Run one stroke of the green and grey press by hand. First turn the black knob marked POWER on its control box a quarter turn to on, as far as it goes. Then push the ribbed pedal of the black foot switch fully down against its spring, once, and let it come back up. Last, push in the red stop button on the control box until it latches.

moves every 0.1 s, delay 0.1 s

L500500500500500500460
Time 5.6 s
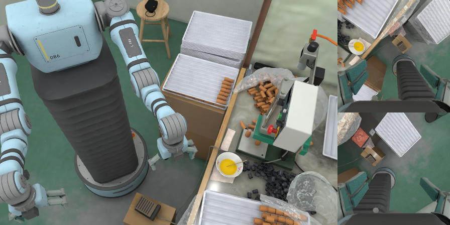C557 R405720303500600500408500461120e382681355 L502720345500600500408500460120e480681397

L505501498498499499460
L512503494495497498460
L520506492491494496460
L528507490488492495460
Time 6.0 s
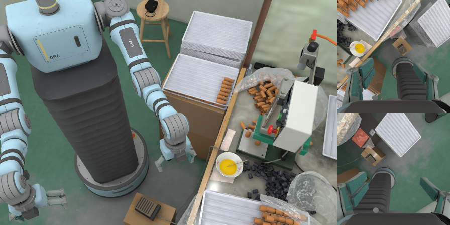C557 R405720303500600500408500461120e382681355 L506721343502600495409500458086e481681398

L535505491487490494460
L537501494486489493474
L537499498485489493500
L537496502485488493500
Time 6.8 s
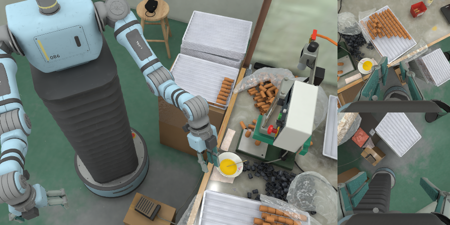C557 R405720303500600500408500461120e382681355 L535719343527588461427492432031e492695410

L529487516486488493500
L527486517486489493500
L528485519486488493500
L527485521486488493500
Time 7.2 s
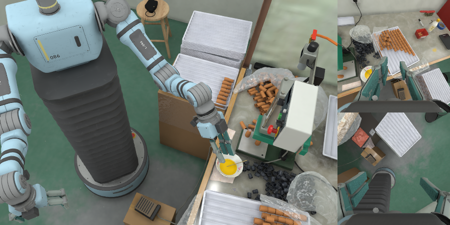C557 R405720303500600500408500461120e382681355 L547713349543575450438484423031e497702420

L525484522486488493500
L524483523486488493500
L523483523486488493500
L523483524486488493500
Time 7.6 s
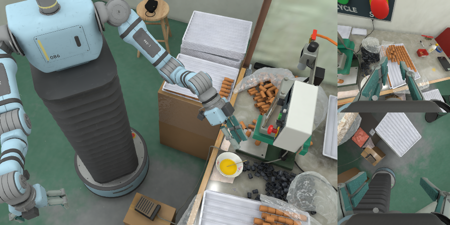C557 R405720303500600500408500461120e382681355 L558706359559559445450473418031e502707433

L522482525486488493500
L522482525486488493500
L521482525486489493500
L520482525486489493500
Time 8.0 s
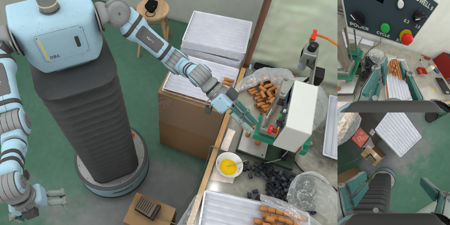C557 R405720303500600500408500461120e382681355 L567698369573541446461460417031e507708446

L520483524486489493500
L520483524486488493500
L518484523486489493500
L518484522485489493500
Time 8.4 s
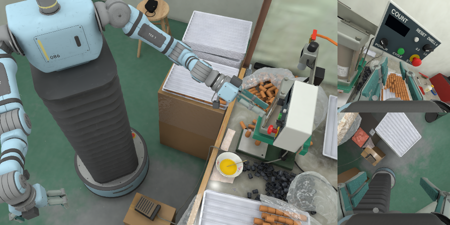C557 R405720303500600500408500461120e382681355 L576691380585522452469446421031e510707457

L515488518486490494500
L511493513487491494500
L507496507489493495500
L503499503490495496500
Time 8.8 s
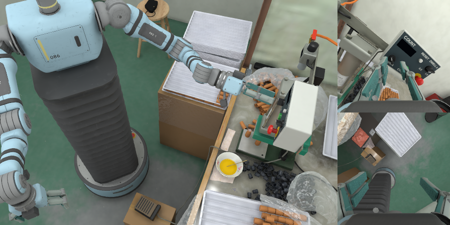C557 R405719303500600500408500461120e382681355 L581687387592505460473434430031e510707462

L500501500494497498500
hold
L500500500499500500500
hold
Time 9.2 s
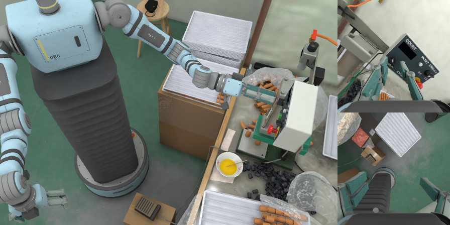C557 R405720303500600500408500461120e382681355 L582687387593500463474429434031e508709460

hold
L501500500500500500494
L506502498
L510504496500500500492
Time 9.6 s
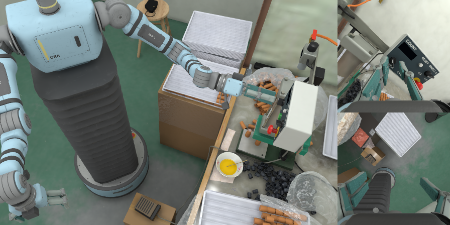C557 R405720303500600500408500461120e382681355 L582687387593500463474429435024e509709461

L511503495
L510501496
hold
L501500500
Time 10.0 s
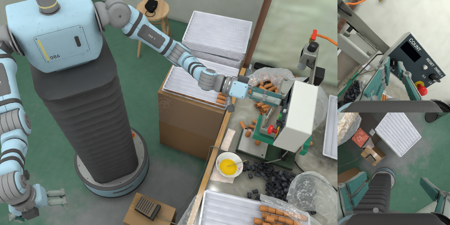C557 R405720303500600500408500461120e382681355 L587688385593500463474429435019e509709457

hold
L500499500500500500482
hold
L500500500
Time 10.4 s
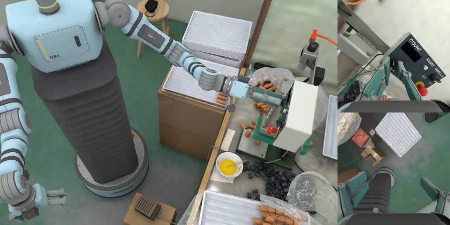C557 R405720303500600500408500461120e382681355 L587688385593500463474429435016e509708457

hold
hold
hold
L499500500502500499500
L499500500513500495500
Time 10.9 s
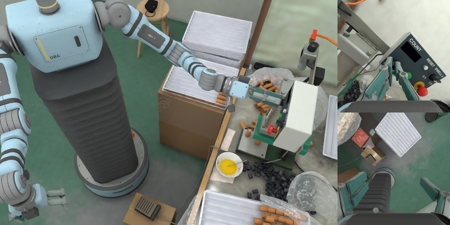C557 R405720303500600500408500461120e382681355 L587688385593500463474429435006e509708457

L499500500525500490500
L499500500537500485500
L500500500545500482500
L500500500548500480500
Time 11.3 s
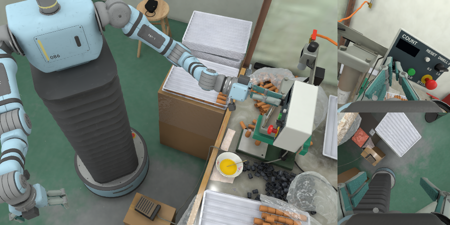C557 R405720303500600500408500461120e382681355 L587688385593500463466459415006e509708457

L500500500549500480500
L500500500548500480500
L500500500546500481500
L500500500539500484500
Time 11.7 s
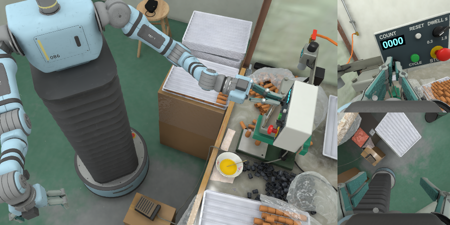C557 R405720303500600500408500461120e382681355 L587688385593500463465534413006e509708457

L500500500530500488500
L500500500517500493500
hold
hold
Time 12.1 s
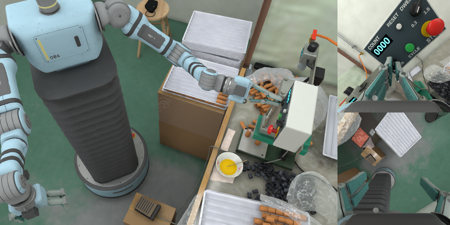C557 R405720303500600500408500461120e382681355 L587688385593500463474573436007e509708457

L500500500502500499523
hold
hold
hold
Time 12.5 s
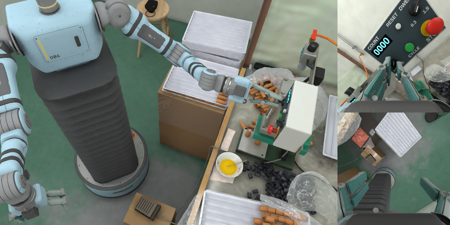C557 R405720303500600500408500461120e382681355 L587688385593500463475574437020e509709457

L498500501
L491499504
L483500506501500500500
L474507503503502503500
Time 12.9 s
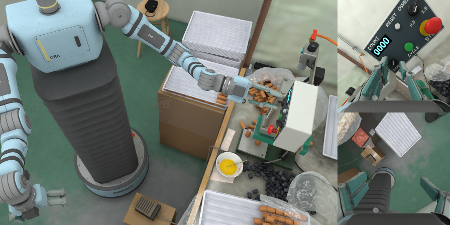C557 R405720303500600500408500461120e382681355 L586688386593500463475574438030e509709458

L467515498506504507500
L461523492509506511500
L458530488510508513470
L457534485510509514500
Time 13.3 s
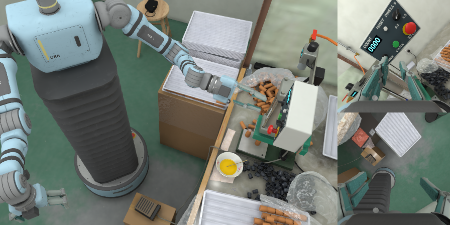C557 R405719303500600500408500461120e382681355 L572694385590512459465576445030e506712462

L456537484510510514500
L458537484510510514500
L458538484510510514500
L457538484510511515500
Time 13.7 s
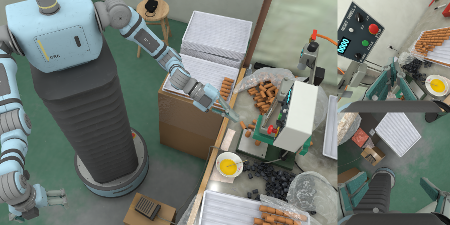C557 R405720303500600500408500461120e383681355 L554708379580534451445574462000e498719458

L457538484511511515500
L458537484510511514500
L458538484510511515500
L456538484510511515500
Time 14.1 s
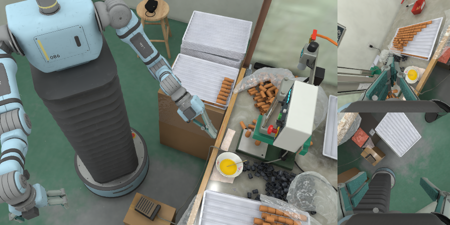C557 R405720303500600500408500461120e383681355 L537724372564556447427566482000e488725451

L456537485510511515500
L457536485510510515500
L456536485510511515500
L456536486510511514500
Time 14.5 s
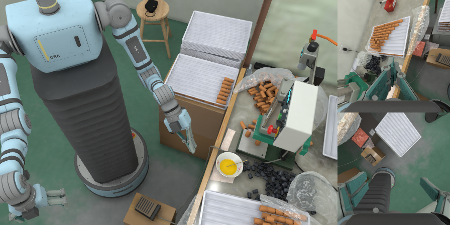C557 R405720303500600500408500461120e383681355 L519740365542575449414550502000e477729443

L456535487509511514500
L455535487509511514500
L455535489510510514500
L453534490510510514500
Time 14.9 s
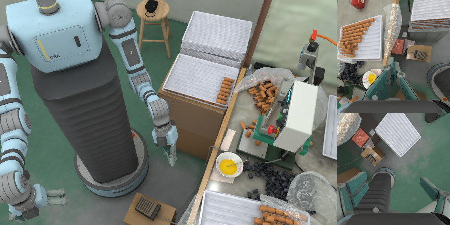C557 R405720303500600500408500461120e383681355 L500756359519587455407531522000e468729436

L453533490509511514500
L453532492509511514500
L453531494509510514500
L456527496508509512500
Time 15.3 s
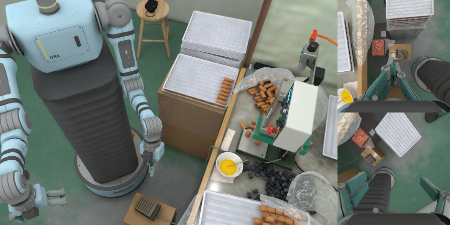C557 R405720303500600500408500461120e382681355 L480770355495594468408508539000e461727428

L461524498506508511500
L468519500505507508500
L476514502503505506500
L487507502502503504500
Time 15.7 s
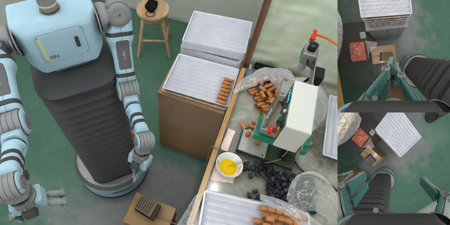C557 R405720303500600500408500461120e382681355 L464781354477595479414490549000e457724422

hold
L500499500500500500500
hold
L500500500
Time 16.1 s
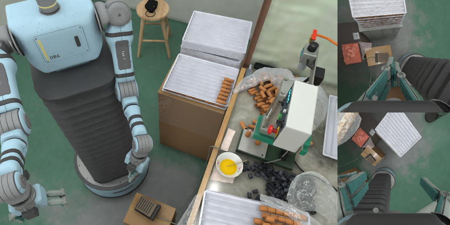C557 R405720303500600500408500461120e382681355 L460783354474595482415486551000e457723422

hold
R500502500 L500502500
R500505501e500506500 L500505500e500506501
R500509501e500511500 L500509500e500511501
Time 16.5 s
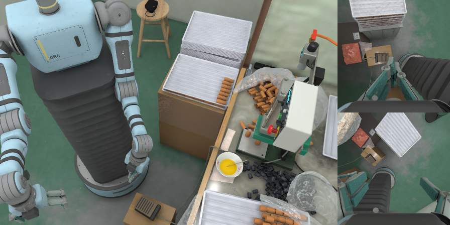C557 R405720303500600500408500461120e382681355 L460783354474595481415486551000e457723422

R500513500e500515500 L500514501e500516501
R500516500e500516500 L500516500e500518501
R500520500e500520500 L500520500e500520500
R500524500e500523500 L500524500e501522500
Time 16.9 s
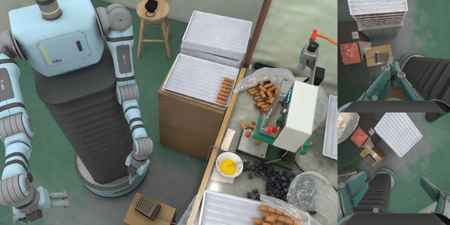C557 R405727303500600500408500461120e382687355 L460790354474595481415486551000e457729422

R500526500e500525501 L500527500e501522500
R500524500e500523500 L500524500e500522500
R500521500e500522500 L500520500e500522501
R500521501e500522500 L500520500e500522501
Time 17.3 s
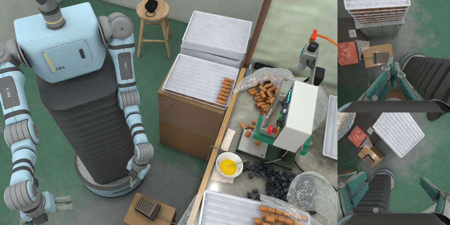C557 R405737303500600500408500461120e382697355 L460801354474595481415486551000e457738421

R500520501e500521500 L500521500e500521500
R500521500e500521500 L500522500e500521500
R500521500e500521500 L500521500e500521501
R500521500e500521500 L500520500e500522501
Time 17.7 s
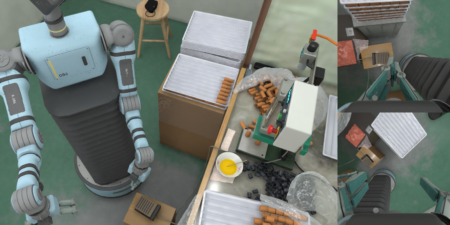C557 R405747303500600500408500461120e382706355 L460810354474595481415486551000e457747421

R500521500e500521500 L500520500e500522501
R500520500e500521500 L500520500e500521500
R500521500e500522500 L500522500e500521500
R500521500e500522500 L500521500e500522501
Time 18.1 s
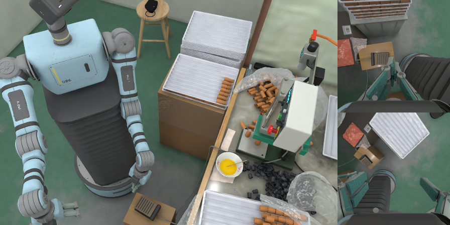C557 R405756303500600500408500461120e382715355 L460819354474595481415486551000e457757421

R500522500e500522500 L500522500e500523501
R500521500e500522500 L500522500e500522501
R500521501e500522500 L500521501e500522501
R500521501e500522500 L500520500e500521501
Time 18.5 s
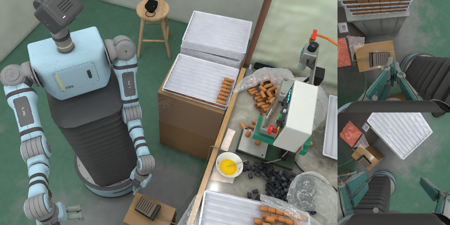C557 R405765303500600500408500461120e382725355 L460829354474595481415486551000e457766421

R500522500e500522500 L500522500e500521500
R500522500e500522500 L500522500e500522500
R500521500e500522500 L500521500e500522501
R500520500e500521500 L500521500e500522501
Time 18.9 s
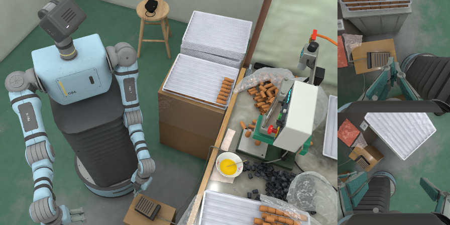C557 R405775303500600500408500461120e382734355 L460838354474595481415486551000e457776421

R500521500e500522500 L500522500e500522501
R499522500e500523500 L500522500e500522501
R500521500e500522500 L500521500e500521501
R500522501e500522500 L500522500e500521501
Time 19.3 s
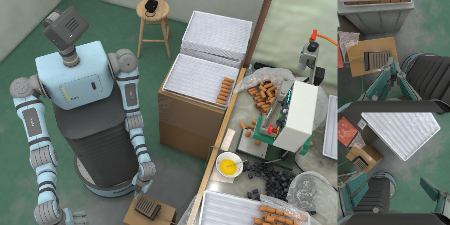C557 R405784303500600500408500461120e382744355 L460847354474595481415487551000e457785421

R500522501e500522500 L500522501e500521501
R500520500e500520500 L500520500e500521501
R500519500e500520500 L500519500e500522501
R500518500e500520499 L500518500e499523501
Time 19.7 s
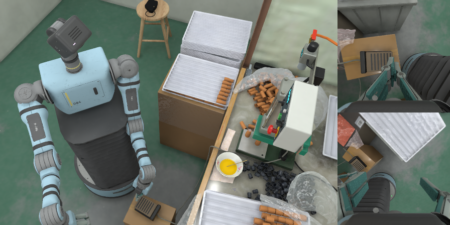C557 R405793303500600500408500461120e382753355 L460856354474595481415487551000e457794422

R500515500e500518499 L500515500e499521501
R500512500e500513500 L500512500e499515500
R500507500 L500507500e500507500
hold
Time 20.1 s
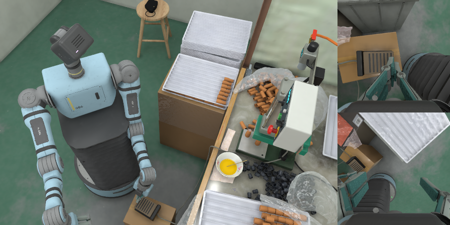C557 R405799303500600500408500461120e382760355 L461862354474595481415487551000e457803422

hold
hold
hold
L501512500
L502523501
